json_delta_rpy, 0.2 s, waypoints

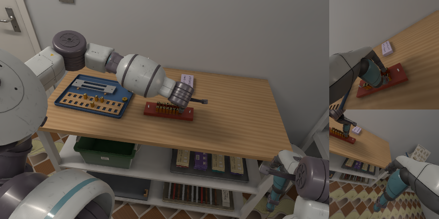R 469 -596 237, 0 0 -100, 100 0 0, 119, tips 21 -13 152, 30 130 154, 6 130 155. L 810 -178 73, 15 4 -99, -90 -41 -16, 8, tips 21 -39 153, 24 -78 155, 9 -56 78. Base. Camera 20 -418 831, 67 27 -69, 43 -90 6

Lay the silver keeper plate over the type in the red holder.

{"right": {"position": {"x": 0.2, "y": 0.2, "z": 0.1}, "thumb": {"thumb_x": 0.0, "thumb_y": 0.1, "thumb_z": 0.0}}, "left": {"position": {"x": -1.1, "y": 22.7, "z": 13.5}, "rotation": {"roll": 0.0, "pitch": 0.3, "yaw": -0.2}, "grip": 0.05, "thumb": {"thumb_x": 0.7, "thumb_y": 0.4, "thumb_z": 0.0}, "index": {"index_x": 0.0, "index_y": -0.3, "index_z": -1.0}, "middle": {"middle_x": 0.0, "middle_y": 2.0, "middle_z": 6.1}}, "base": {"forward": 0.0, "left": -0.1, "turn_left": 0.0}}
